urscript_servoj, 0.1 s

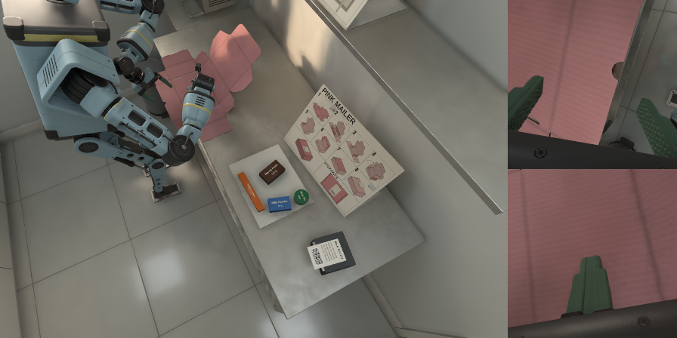R joints 56 42 -57 111 -106 68 -40, 402 -96 47, -3 57 -82, 100 4 -1, 0. L joints 88 2 -121 130 -153 99 47, 243 -14 39, 48 -13 -87, -88 -3 -48, 100. Torso joints 452. Base. Camera 243 -1005 1071, 19 39 -90, 90 -44 0
servoj([0.9801, 0.7269, -0.9929, 1.9304, -1.8550, 1.1795, -0.7066]) # right
rq_move(255) # right
servoj([1.5442, 0.0293, -2.1141, 2.2728, -2.6690, 1.7227, 0.8189]) # left
rq_move(23) # left
set_torso([0.452])
set_base([0.000, 0.000, 0.0000])

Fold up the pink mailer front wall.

servoj([0.9752, 0.7235, -0.9937, 1.9161, -1.8477, 1.1749, -0.7187]) # right
rq_move(162) # right
servoj([1.5424, 0.0331, -2.1195, 2.2655, -2.6754, 1.7133, 0.8163]) # left
rq_move(83) # left
set_base([0.000, 0.000, 0.0002])
